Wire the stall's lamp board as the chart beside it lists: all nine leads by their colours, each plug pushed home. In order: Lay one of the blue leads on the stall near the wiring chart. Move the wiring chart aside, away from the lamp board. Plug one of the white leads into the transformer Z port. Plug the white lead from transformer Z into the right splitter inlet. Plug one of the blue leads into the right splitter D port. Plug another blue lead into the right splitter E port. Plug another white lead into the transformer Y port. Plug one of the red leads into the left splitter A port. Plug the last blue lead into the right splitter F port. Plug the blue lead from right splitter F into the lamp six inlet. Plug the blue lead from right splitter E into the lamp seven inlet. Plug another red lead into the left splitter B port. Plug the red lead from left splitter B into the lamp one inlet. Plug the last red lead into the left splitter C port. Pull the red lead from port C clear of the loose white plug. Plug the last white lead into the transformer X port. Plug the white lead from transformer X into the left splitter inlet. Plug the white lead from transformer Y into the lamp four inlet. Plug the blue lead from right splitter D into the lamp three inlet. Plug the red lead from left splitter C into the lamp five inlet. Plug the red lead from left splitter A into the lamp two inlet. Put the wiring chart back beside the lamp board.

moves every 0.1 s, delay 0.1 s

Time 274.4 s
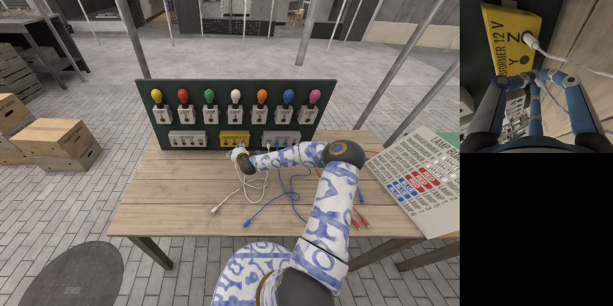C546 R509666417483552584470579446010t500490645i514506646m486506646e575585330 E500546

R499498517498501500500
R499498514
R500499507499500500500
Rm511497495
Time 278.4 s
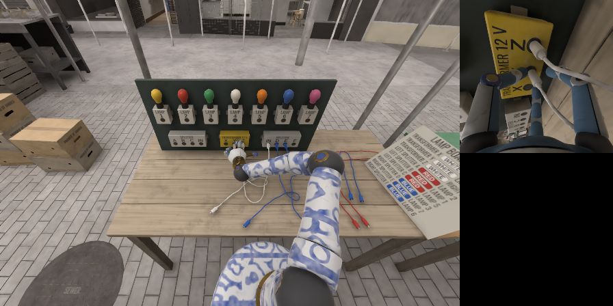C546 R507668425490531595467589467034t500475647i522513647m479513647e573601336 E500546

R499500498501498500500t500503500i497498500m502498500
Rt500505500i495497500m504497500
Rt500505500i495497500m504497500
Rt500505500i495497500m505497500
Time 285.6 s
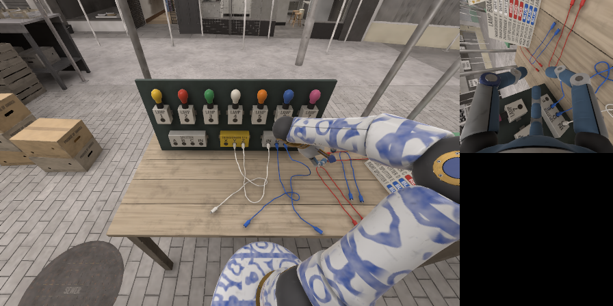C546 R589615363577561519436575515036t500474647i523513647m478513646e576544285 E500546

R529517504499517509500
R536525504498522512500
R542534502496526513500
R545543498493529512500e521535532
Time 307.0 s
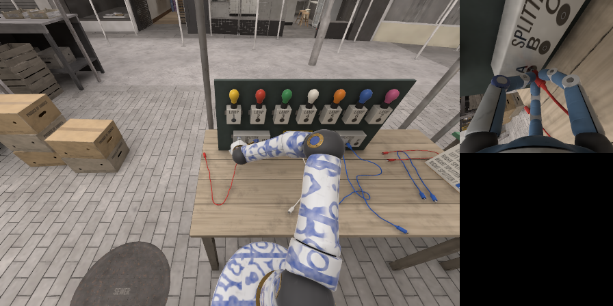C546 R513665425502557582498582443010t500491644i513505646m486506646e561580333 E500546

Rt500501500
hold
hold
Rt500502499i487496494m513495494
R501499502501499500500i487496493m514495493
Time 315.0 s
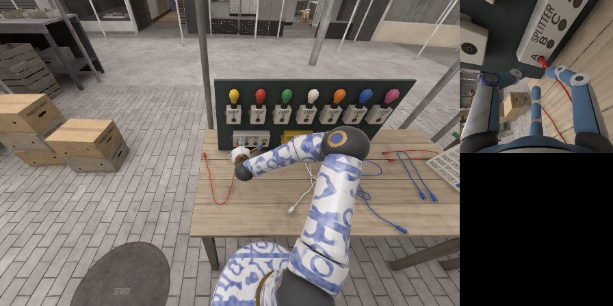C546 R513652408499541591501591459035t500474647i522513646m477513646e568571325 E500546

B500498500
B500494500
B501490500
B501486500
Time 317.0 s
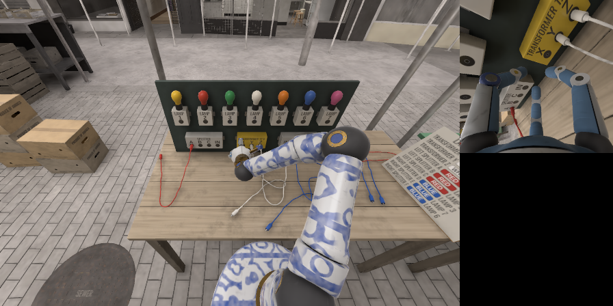C546 R513652408499541591501591459036t500474647i522513646m477513646e568571326 E500546

B504433501
B504432501
B503431500
B503431500
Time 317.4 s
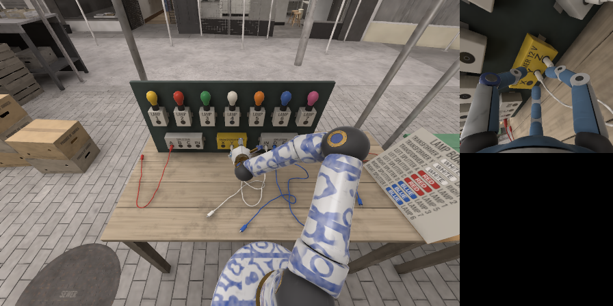C546 R513652408499541591501591459036t500474647i522513646m477513646e568571325 E500546

B504431500
B504431500
B504431500
B503432501
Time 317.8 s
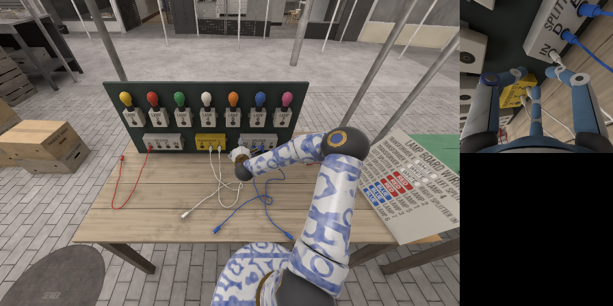C546 R513652408499541591501591459036t500474647i522513646m477513646e571571325 E500546

B503433501
B503435500
B504436500
B504438500
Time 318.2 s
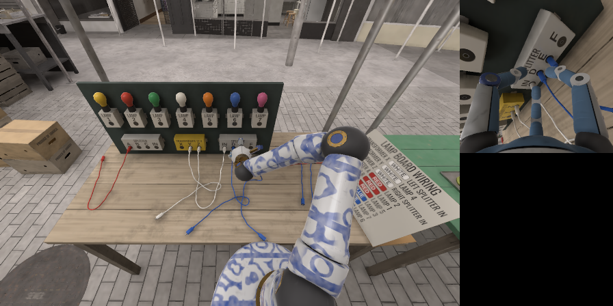C546 R513652408499541591501591459036t500474647i522513646m477513646e568571325 E500546

B503440500
B503443500
B503446500
B503449500
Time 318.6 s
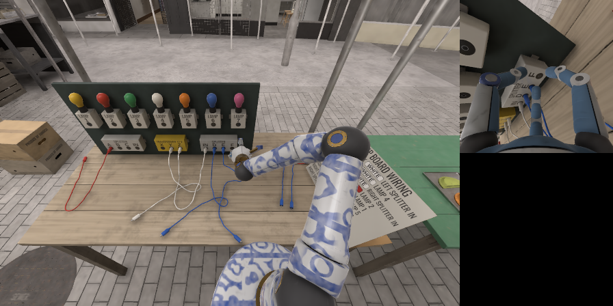C546 R513652408499541591501591459036t500474647i522513646m477513646e568571325 E500546

B502451500
B502454501
B502458500
B502462500
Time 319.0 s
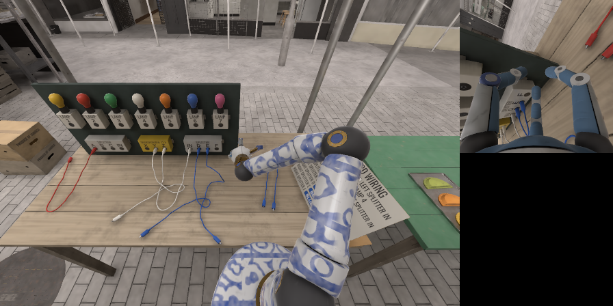C546 R513652408499541591500591459036t500474647i522513646m477513646e570571326 E500546

B502466500
B502470500
B501474500
B501478500
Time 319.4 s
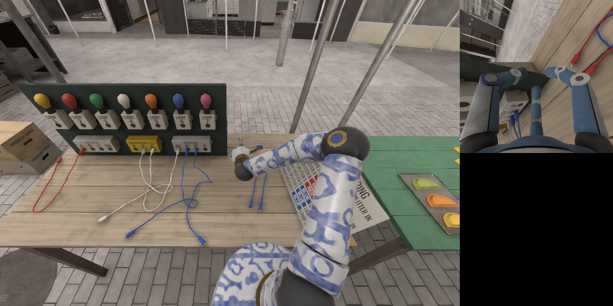C546 R513652408499541591501591459036t500474647i522513646m477513646e569571325 E500546

B501482500
B501487500
B501491500
hold
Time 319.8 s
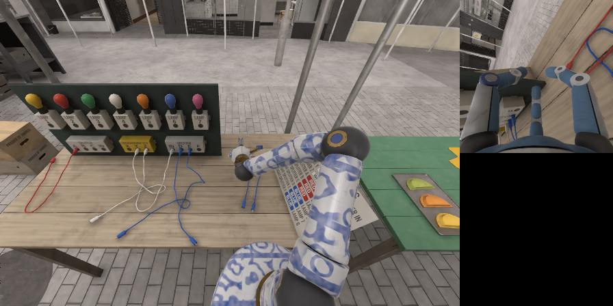C546 R513652408499541591501591459036t500474647i522513646m477513646e568571325 E500546

hold
hold
hold
hold
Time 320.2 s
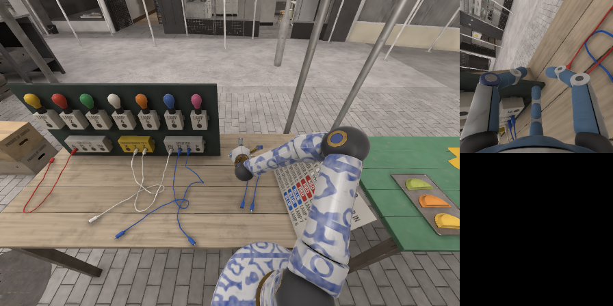C546 R513652408499541591501591459036t500474647i522513646m477513646e568571325 E500546

hold
R499501501499499500500
R499502502498497499500
R499504504496493498500
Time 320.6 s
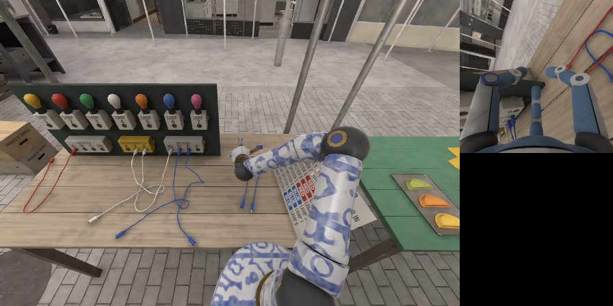C546 R513652408498542591501591458036t500474647i522513646m477513646e568571325 E500546

R498506506494490497500e509499495
R497507507492486497500e512499493
R497506507491483497500e513497491
R497503505491480497500e514496490
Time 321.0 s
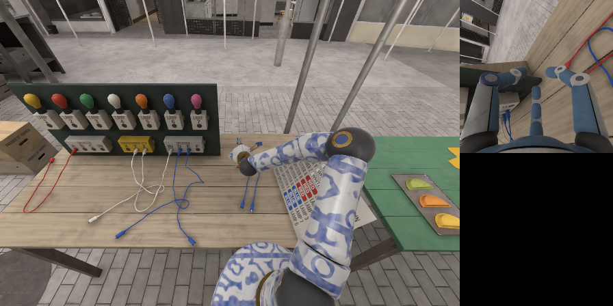C546 R512655411486550585512586451036t500474647i522513646m477513646e572570323 E500546

R498500502492476497500e516496488
R500496498493473498500
R502491494495471499500
R504485490497470500500
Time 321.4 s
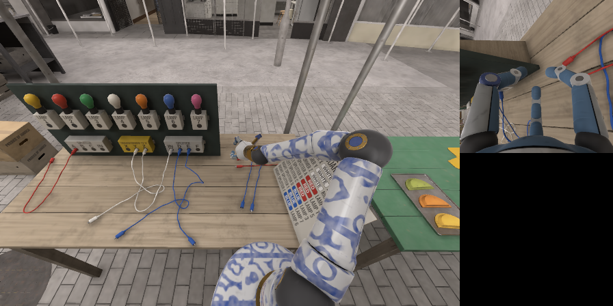C546 R510655410459561568536579451036t500474647i522513646m477513646e578568318 E500546

R507481486499469501500e519498485
R511477481500469502500e516497485
R513472478503470504500e515497485
R516472476504471504500e514499486
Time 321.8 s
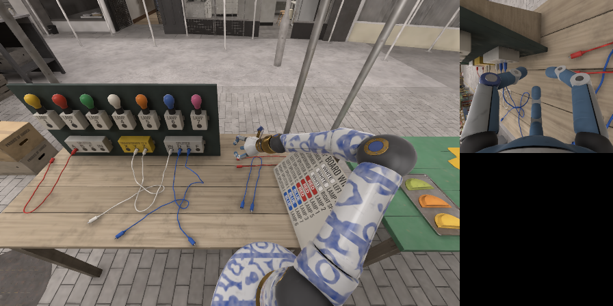C546 R513646402434560544552580470036t500474647i522513646m477513646e585567311 E500546

R517472475505473504500e512500488
R517474475505477505500e510500489
R516476477504480505500e508499491
R514480481504484504500e506500494
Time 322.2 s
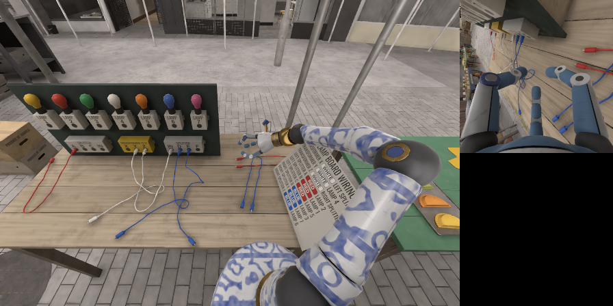C546 R519636393420555526554584491036t500474647i522513646m477513646e589566306 E500546

R511485486503488503500e505501496
R507491491502492503500e502501498
R504496496e501501500
Re501501500
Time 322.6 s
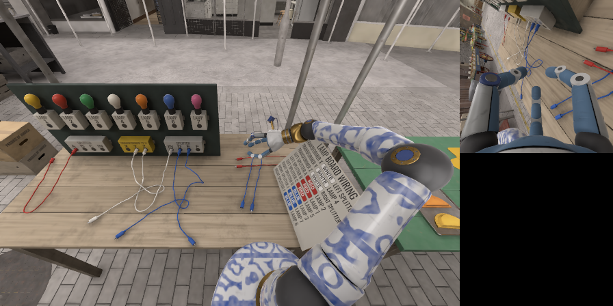C546 R523631387415551516552586502036t500474647i522513646m477513646e590566305 E500546

hold
hold
hold
R499505499501496499500
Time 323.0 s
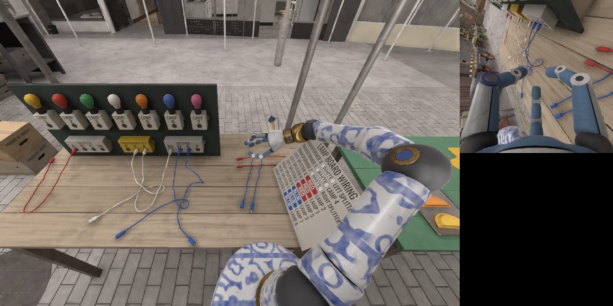C546 R523631387415550515551586503036t500474647i522513646m477513646e590566305 E500546

R499515498502490498500e495509515
R498529496504482496500e489516526
R498543492505473494500e482523536
R500553487506465493500e474530544
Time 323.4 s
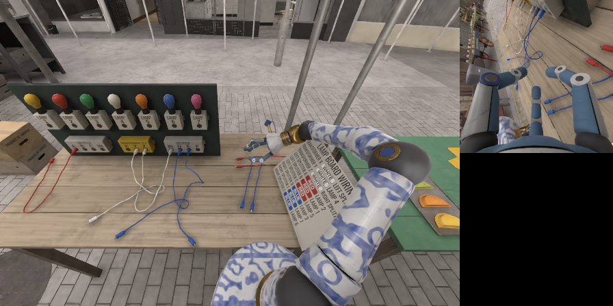C546 R522645384417555492553582524036t500474647i522513646m477513646e586572315 E500546

R503560481504459492500e465535548
R506561476502456492500e455536547
R510555473499454492500e448537543
R513543474496455492500e445536536
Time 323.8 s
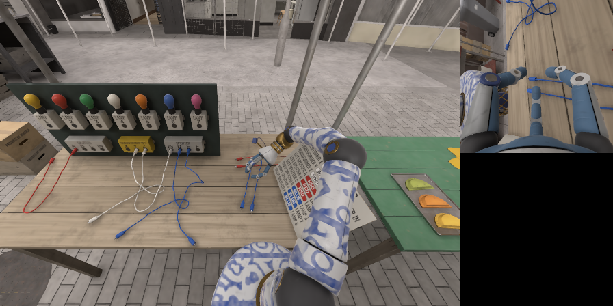C546 R526666374437562453538577551036t500474647i522513646m477513646e570587333 E500546

R514530479494459492500e447534528
R512518485494466493500e453527519
R508509490494474494500e463521512
R504503494496484496500e475513508
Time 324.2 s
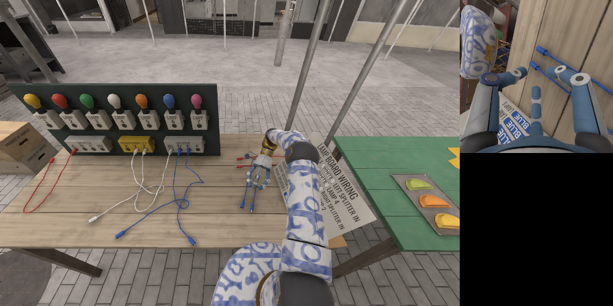C546 R532675366476561424517579558036t500474647i522513646m477513646e551599342 E500546

R502501497498493498500
hold
R500500500
hold
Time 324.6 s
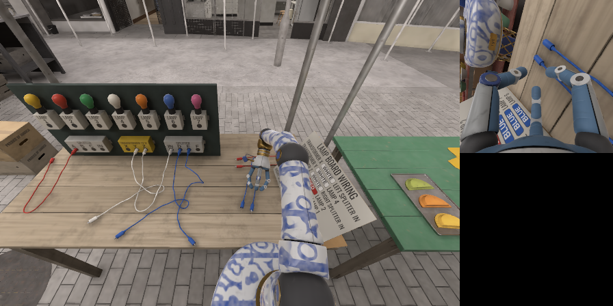C546 R532675366479560423516580558036t500474647i522513646m477513646e548600342 E500546

R499500499
R496506488
R492513475
R490517467
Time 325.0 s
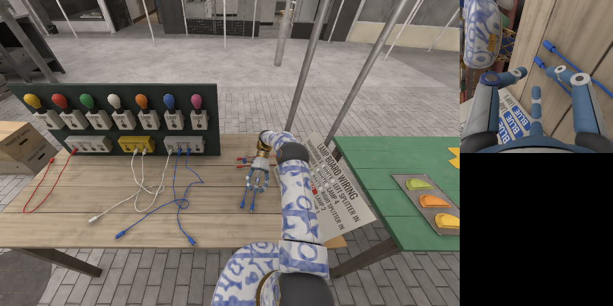C546 R531678361479560423516580558036t500474647i522513646m477513646e549596341 E500546

R490517467500501500500
R494511479
R498503492
hold
